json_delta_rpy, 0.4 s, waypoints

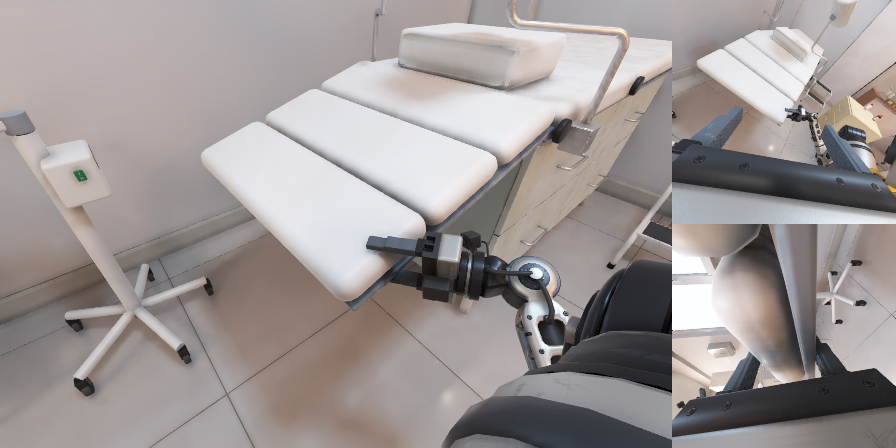R 344 -332 655, 87 47 -14, -3 -24 -97, 66. L 385 106 1023, 16 -92 -37, -91 -28 29, 110. Camera 109 -56 1006, 61 -49 -62, -63 -78 0

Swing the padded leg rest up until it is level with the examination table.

{"right": {"position": {"x": 1.1, "y": 15.0, "z": 83.7}, "rotation": {"roll": 8.8, "pitch": -1.7, "yaw": 0.4}, "grip": 0.51}, "left": {"position": {"x": -1.4, "y": 2.3, "z": 0.4}, "rotation": {"roll": -0.2, "pitch": -0.1, "yaw": 0.0}}}
